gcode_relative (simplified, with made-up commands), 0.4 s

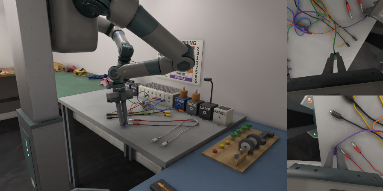R 248 -109 20, -2 -22 -97, 99 -10 0, 13. L 353 92 121, -10 22 -97, -91 -42 0, 13. Base. Camera -338 -924 460, 64 72 -28, 75 -66 0

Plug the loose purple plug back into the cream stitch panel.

T1 G91 G1 X28.6 Y-33.6 Z72.6 A-0.7 B0.0 C4.1 S0.4
T2 G91 G1 X8.1 Y17.4 Z-1.1 A0.0 B0.1 C-4.9 S0.0
